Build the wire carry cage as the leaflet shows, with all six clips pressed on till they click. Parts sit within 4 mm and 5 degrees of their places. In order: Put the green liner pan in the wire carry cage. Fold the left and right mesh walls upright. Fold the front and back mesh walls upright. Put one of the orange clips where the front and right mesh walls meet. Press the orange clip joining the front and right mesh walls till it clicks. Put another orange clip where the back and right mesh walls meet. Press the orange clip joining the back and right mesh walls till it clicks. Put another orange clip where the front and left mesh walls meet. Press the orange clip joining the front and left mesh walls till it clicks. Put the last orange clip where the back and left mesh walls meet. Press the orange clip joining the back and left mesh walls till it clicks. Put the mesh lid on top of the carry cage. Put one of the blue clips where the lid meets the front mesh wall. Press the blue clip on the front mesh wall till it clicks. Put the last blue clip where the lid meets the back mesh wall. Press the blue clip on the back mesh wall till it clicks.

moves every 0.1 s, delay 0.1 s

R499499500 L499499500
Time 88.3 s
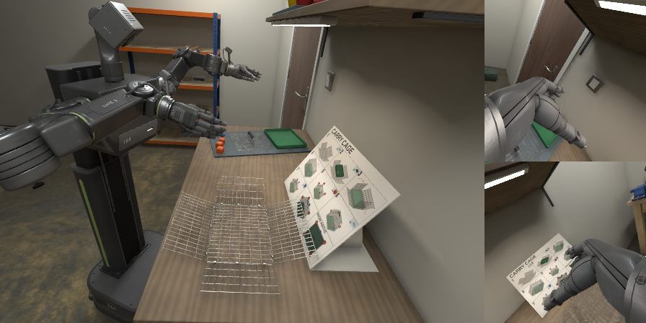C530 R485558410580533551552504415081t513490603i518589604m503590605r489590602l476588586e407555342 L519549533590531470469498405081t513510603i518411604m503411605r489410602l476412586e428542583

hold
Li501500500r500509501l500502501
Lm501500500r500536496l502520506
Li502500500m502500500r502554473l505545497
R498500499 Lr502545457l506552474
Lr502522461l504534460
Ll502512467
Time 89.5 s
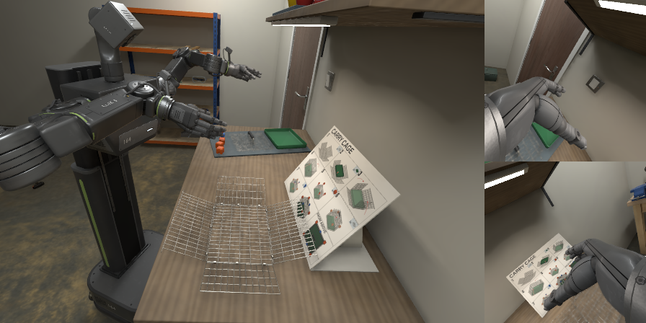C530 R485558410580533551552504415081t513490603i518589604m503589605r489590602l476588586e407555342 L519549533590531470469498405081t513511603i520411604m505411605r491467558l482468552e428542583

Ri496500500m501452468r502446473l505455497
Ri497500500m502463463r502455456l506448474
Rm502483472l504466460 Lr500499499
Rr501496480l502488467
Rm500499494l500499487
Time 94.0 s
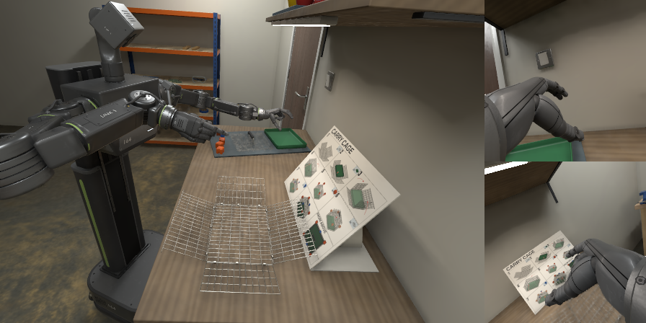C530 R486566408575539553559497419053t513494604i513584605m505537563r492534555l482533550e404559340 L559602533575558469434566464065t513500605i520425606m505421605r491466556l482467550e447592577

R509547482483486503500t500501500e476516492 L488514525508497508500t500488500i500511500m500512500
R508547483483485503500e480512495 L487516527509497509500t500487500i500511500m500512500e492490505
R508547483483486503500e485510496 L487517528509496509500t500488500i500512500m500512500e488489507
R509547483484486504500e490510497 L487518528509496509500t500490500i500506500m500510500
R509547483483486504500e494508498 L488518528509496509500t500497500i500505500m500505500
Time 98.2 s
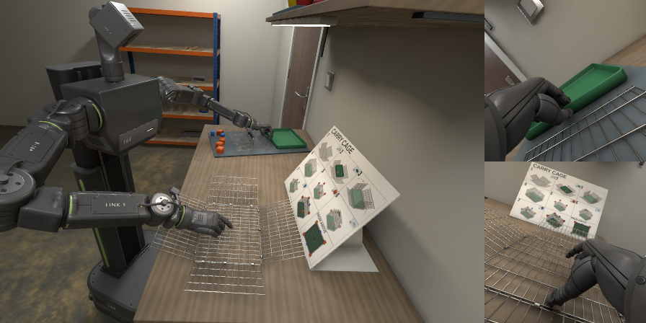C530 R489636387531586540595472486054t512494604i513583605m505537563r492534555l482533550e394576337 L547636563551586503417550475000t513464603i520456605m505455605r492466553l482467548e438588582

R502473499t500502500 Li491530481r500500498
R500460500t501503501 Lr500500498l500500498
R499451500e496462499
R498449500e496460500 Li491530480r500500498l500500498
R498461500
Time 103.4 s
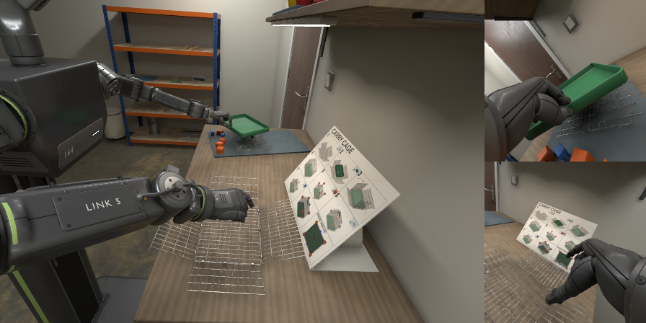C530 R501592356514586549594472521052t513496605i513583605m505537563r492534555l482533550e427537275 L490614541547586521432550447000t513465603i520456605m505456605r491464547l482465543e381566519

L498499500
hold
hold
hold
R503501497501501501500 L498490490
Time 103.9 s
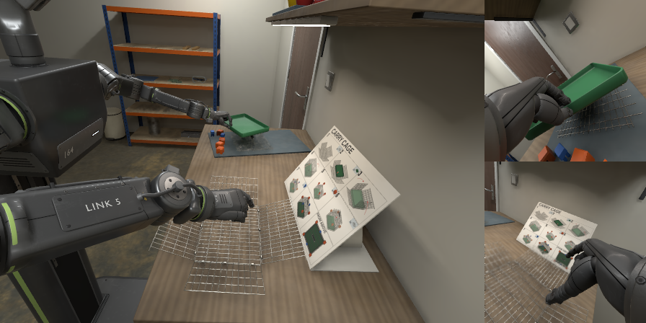C530 R501592356514586548594472521052t513496605i513583605m505537563r492534555l482533550e427537275 L490614541547586521432550447000t513465603i520456605m505456605r491464547l482465543e381566519

R508503495 L497483479
R511504493502501502500 L496480464501502499500
R512504492502501502500 L496482452500503499500e495498500
R513505491502502503500 L495486444500505499500e497499500
R514506490502502503500 L495489441500506500500
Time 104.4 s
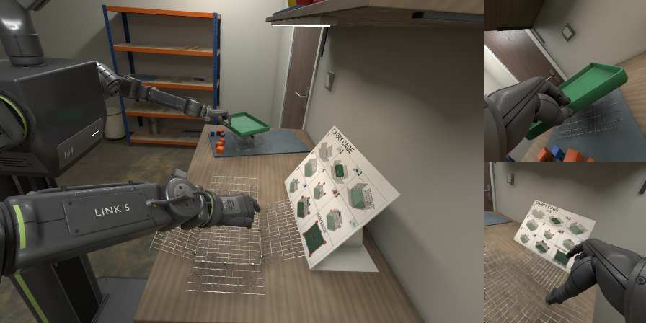C530 R505594354513586550595474519052t513496605i513583605m505537563r492534555l482533550e429537276 L489608528547586520431551449000t513465603i520456605m505456605r491464547l482465543e379566519

R516509488503503503500 L495493441500507500500
R516509487503503503500 L495494441500508500500
R516510485503503504500 L495496440500508499500e513494503
R515510485503503504500 L495497439500508499500e520489505
R513511483503503504500 L495498440500508499500e526490504
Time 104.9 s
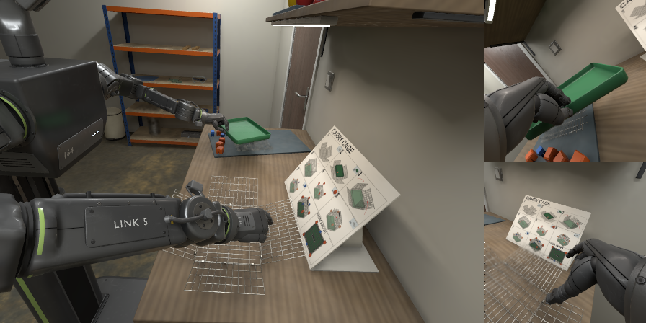C530 R512598349510584554597479515052t513496605i513583605m505537563r492534555l482533550e433535279 L487606502549586515426550456000t513465603i520456605m505456605r491464547l482465543e380566519

R510513482503503503500 L495500441500508500500t509457463i491530479m497526478e524505500
R507514480503503503500 L495500442500507500500
R505514481503503503500 L495501441500507499500
R501514481503503504500 L495501439500508499500
R497513482503502504500 L495502439500509499500
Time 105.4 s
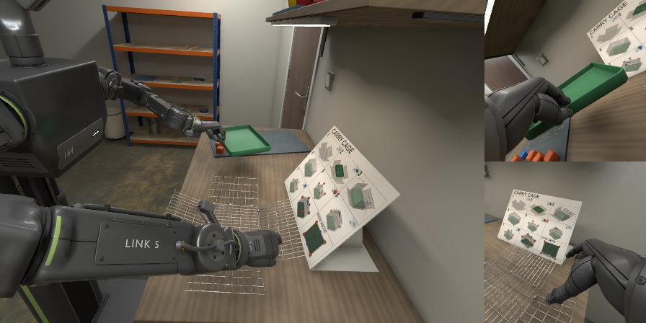C530 R516604341508582557598484510052t513496605i513583605m505537563r492534555l482533550e436533281 L485606477550586511422550464000t513465603i520456605m505456605r491464547l482465543e389572518

R493513482503502504500 L496502439500508500500e517550472
R490513482503503504500 L495503440500508499500
R488514482503503504500 L495504440500508499500e515548461
R487513483503503504500 L495505441500508499500e506554450
R484511484503502504500 L495506441500508500500e498556439
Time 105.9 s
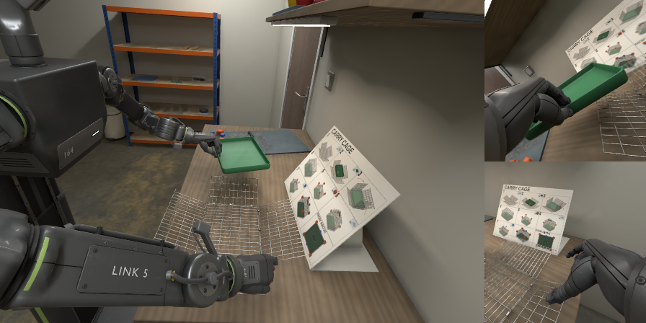C530 R513610333505579561599489505052t513496605i513583605m505537563r492534555l482533550e434533280 L483608450551586505418551474000t513465603i520456605m505456605r491464547l482465543e395594504

R482510486503502504500 L495507442500508500500e491553431
R480510487503502504500 L495508442499507499500e488544429
R480510488502503504500 L495509442499507499500e492532438
R482508490502503504500 L495511443500507499500e499521451
R485506492502502503500 L495513444500508499500
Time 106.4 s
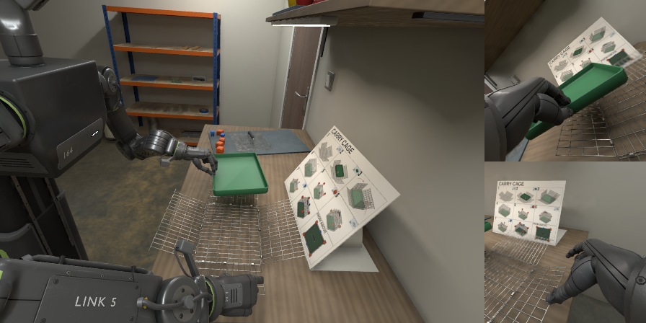C530 R505615327503576564600495501052t513496605i513583605m505537563r492534555l482533550e428537275 L481612424551586499415550483000t513465603i520456605m505456605r491464547l482465543e392616476

R486504494502501502500 L495515445500508499500
R487503495502501502500 L495517446499508499500
R488502496502501502500 L495521447499507499500
R490502497501501502500 L495526451499507500500e503504476
R493501499 L496528462500506500500
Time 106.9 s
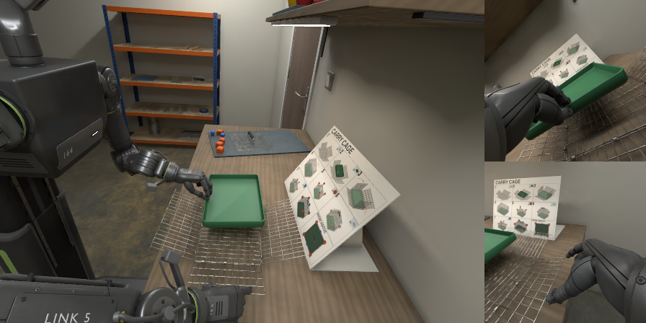C530 R500617324502574567600499498052t513496605i513583605m505537563r492534555l482533550e423539272 L479620400551586494414551492000t513465603i520456605m505456605r491464547l482465543e393621459

R496501500 L497527475499505500500
R497500501 L498520488
R497499501500500500500 L498512496499502499500
hold
R498499500 Lt508457464
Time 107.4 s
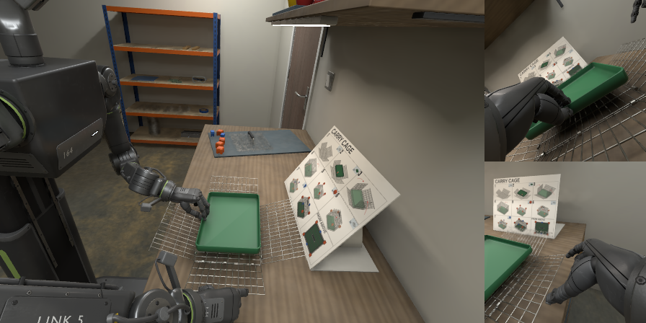C530 R498618324502574567600500498052t513496605i513583605m505537563r492534555l482533550e421540271 L478629390551586490414551497000t513465603i520456605m505456605r491464547l482465543e392621454

hold
hold
hold
hold
hold
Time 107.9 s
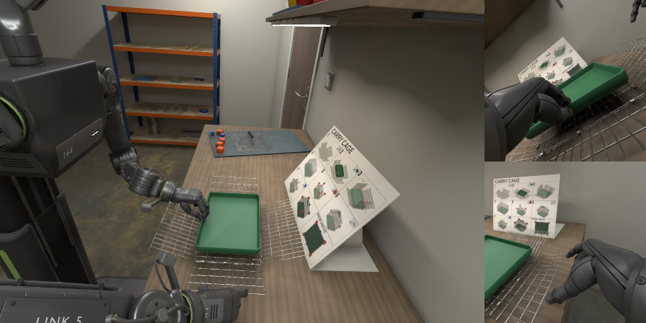C530 R498618324502574567600500498052t513496605i513583605m505537563r492534555l482533550e421540271 L478630390551586490414551497000t512465603i520456605m505456605r491464547l482465543e392621455

R499499502 L499499502
L499499503
R499499502
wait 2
Li491531478m497526477
hold
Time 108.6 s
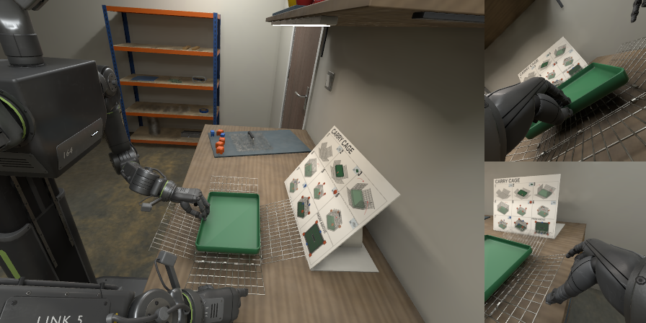C530 R498618324502574567600500498052t513496605i513583605m505537563r492534555l482533550e421540271 L478630391551586490414551497000t512465603i520456605m505456605r491464547l482465543e392621455

L499502501499499500500
L499509500498498502500
L499514500498497502500
L499516500
L498515501499499501500t504472484i495519490m498516489
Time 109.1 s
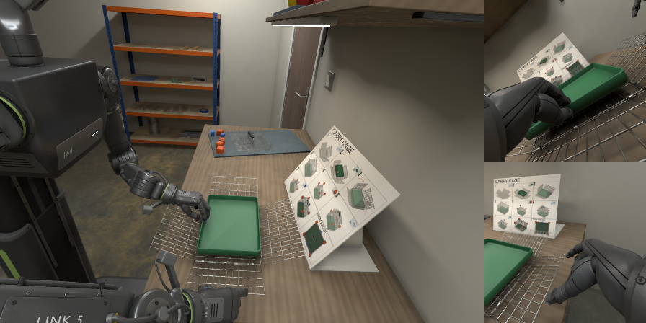C530 R498618324502574567600500498052t513496605i513583605m505537563r492534555l482533550e421540271 L478633391549587490413549494000t512465603i520456605m505456605r491464547l482465543e392622454

L498511501t500497499i500502499m500502499
Lt500501500i500499500m500499500
L499500501i500498500m500498500
L499497501t500500499i499498499m500498499
L500494501t500501499i499498499m500498499
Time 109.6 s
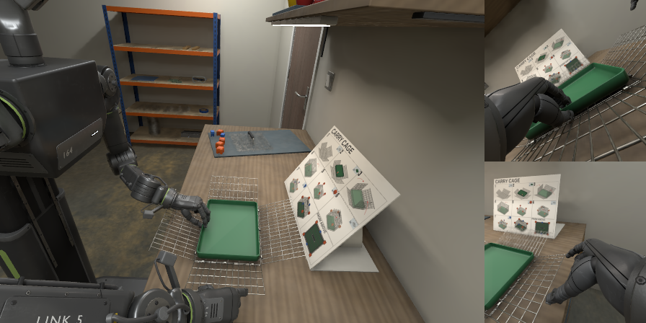C530 R498618324502574567600500498052t513496605i513583605m505537563r492534555l482533550e421540271 L478637391548587490412548493002t512468604i520454606m506453605r491464547l482465543e390622454

L500487502t500505500i500494500m500495500r500501501l500500501
L501476506t500512500i500489500m500489500e508500503
L504470516498501501500t500517501i500485500m500485501r500500504l500502504
L510472532494502505500t500518501i500483500m500483500r500501503l500501503
L515478546490504508500t500518501i500482500m500482500r500501506l501501505
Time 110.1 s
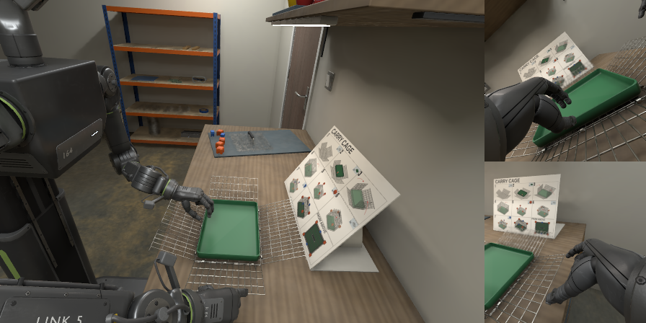C530 R498618324502574567600500498052t513496605i513583605m505537563r492534555l482533550e421540271 L479629394547587488412547493028t512481604i520441605m506440605r491465549l481466545e392622456

L518483554487505510500t500517500i500482500m500482500e515484553
L518487557486506511500t500515500i500484500m500485500r500500504l501501503
L519488557485506511500i500490500l500500501
L518490557484506512500l500500501
L519491557484506512500r500500501
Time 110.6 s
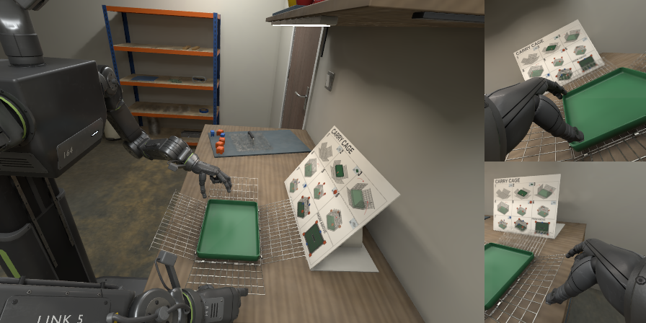C530 R498618324502574567600500498052t513496605i513583605m505537563r492534555l482533550e421540271 L487623416531589468405531493073t512503604i520417605m506418605r491466555l482467549e398614477

L518492557484506512500
L519493557484506512500
L519493557484506512500
L519494558484506512500
L517494554485505511500
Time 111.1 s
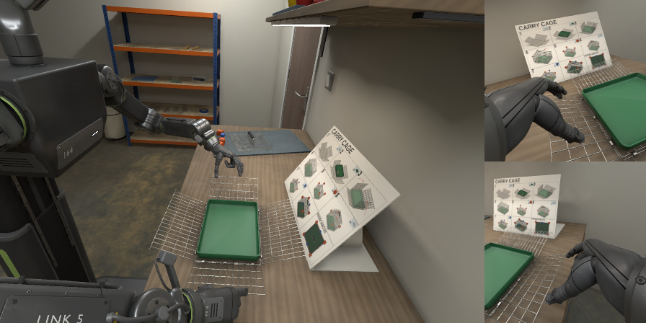C530 R498618324502574567600500498052t513496605i513583605m505537563r492534555l482533550e421540271 L495620440510583445401511498074t512504604i520417605m506417605r491466556l482467550e403597501

L515494545487504509500
L510495532491503506500
L505497518
L502498509
R498499500 L500499503499500500500
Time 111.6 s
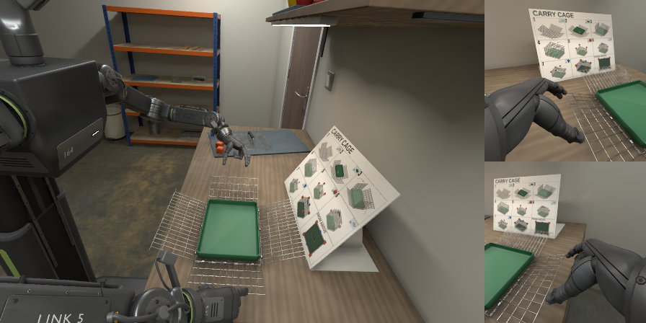C530 R498618324502574567600500498052t513496605i513583605m505537563r492534555l482533550e421540271 L501618456499575434400500502074t512504604i520417605m506417605r491466556l482467550e406586508

hold
hold
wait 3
L499500499
L499500498
hold
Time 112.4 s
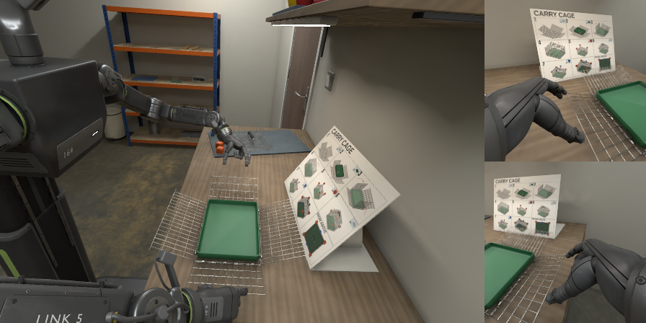C530 R498618324502574567600500498052t513496605i513583605m505537563r492534555l482533550e421540271 L501618456499574433400500502074t512504604i520417605m506417605r491466556l482467550e406586508

hold
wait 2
Lt500501500i499499500m499503500
Lt500503500i497497500m498518495
Lt501505499i495496499m499538480
Lt500505499i494496499m500540467
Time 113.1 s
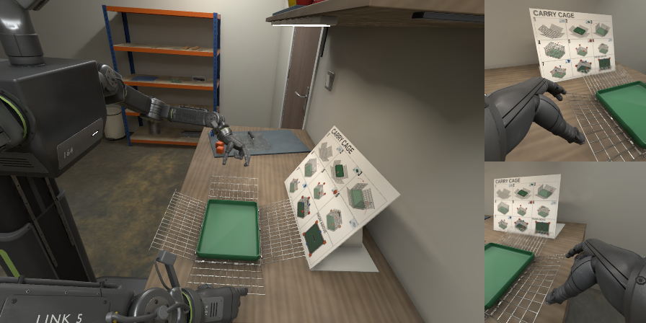C530 R498618324502574567600500498052t513496605i513583605m505537563r492534555l482533550e421540271 L501618455499574433400500502072t512506604i518414605m504428603r491466556l482467550e406587508

Lm501527463
Lm500510479
Lt500501500m501503489
Lm500501496
R499500500 L499500500t500498500i499505501
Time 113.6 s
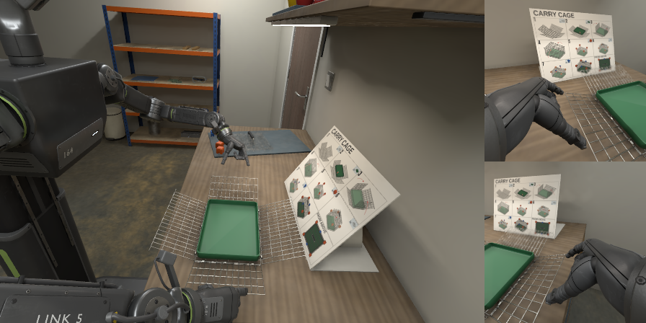C530 R498618324502574567600500498052t513496605i513583605m505537563r492534555l482533550e421540271 L501618455499574433400500502061t512511603i513411604m505463565r491466556l482467550e406587508

R499506500 L498506500t501495501i500506501
R499514500 L498514500t500495501
R500524501 L498522498t500496501
R500530502 L499526496
R499530505 L499527493
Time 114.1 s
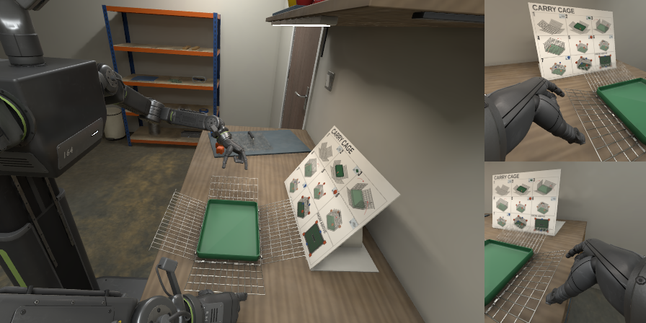C530 R498623325501574567600500498052t513496605i513583605m505537563r492534555l482533550e422543271 L501623455499574433400500502052t513505604i513418605m505464563r491466556l482467550e406588507

R499525509 L498526491
R499520513 L498523489
R499515515 L498517486501500500500
R499500517496500500500 L499501484504499500500
R499482518492500500500 L499482483509499500500
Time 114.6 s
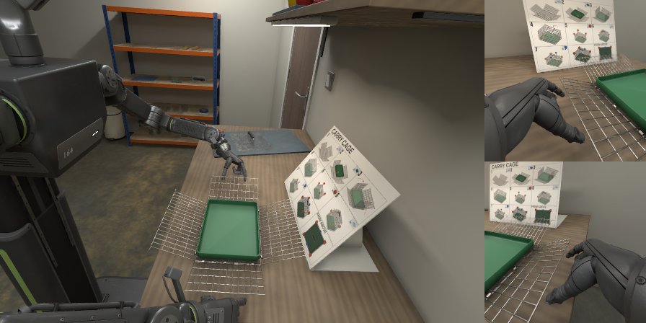C530 R498633329501575567600500498052t513496605i513583605m505537563r492534555l482533550e424554273 L500634450499575433400500502051t513504605i513418605m505464563r491466556l482467550e406594502

R499470520487500500500 L499470481513500500500
R499467522484500500500 L498467478515501500500
R499468526483500500500 L499469475517500500500
R499471528482500500500t500499500i500499501 L499471472517500500500i500500501
R498474531482500500500e520484515 L500474469518500500500
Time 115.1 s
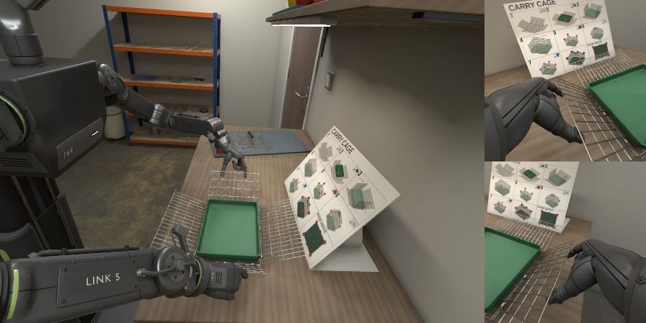C530 R499622338501586550600500498052t512496605i513584605m505537563r492534555l482533550e427544274 L500622442499587450400500502051t512504605i512417605m505464563r491466556l482467550e411592502

R498478534482499500500e521492515 L499478466518500500500
R498482536482499500500e527497522 L499482463518500500500i501501500
R498486537483499500500t501506501i501495501m500500499l501500499e532494527 L499485463517500499500t500497501i501502501e539494477
R498491531487500500500t501512502i501489502m500500497r500500497l501500498 L499490470513501499500t501491502i501507502m500500498r500500498l500500499e534491484
R498494523491500500500t501514502i501487502 L499494479509501500500t501486502i501511502m500500497l501500498e525489490
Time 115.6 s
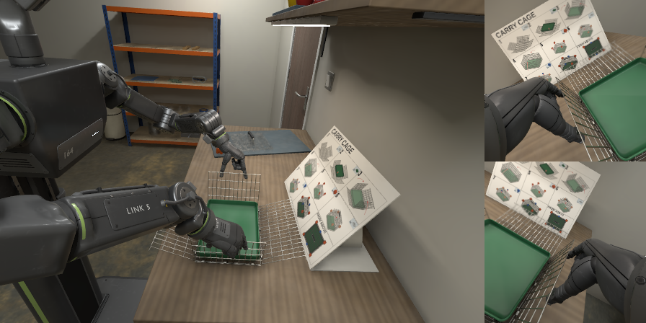C530 R499614352501597526600500498049t512497605i512581606m505537562r492534555l482533550e437540282 L500614427500597475400500501049t512503605i512419606m505464563r491466556l482467550e425593493

R499497516494500500500t500511501m500500497l501500498 L498497485505500500500t501487501i501511502r500500497e517493492
R499498512496500500500i500494500m500500497r500500498l500500498 L498498488504500500500m500500497l501500498e513494493
R499498508r500500498 L498498492m500500497r500500498l501500498e509496496
Ri500499500m500500497r500500498l500500498 L499499496i500502500r500500498e505497498
R499497497t502497500i501504500r500500498 L499498502t501498500m500500497r500500498l500500498e501495503
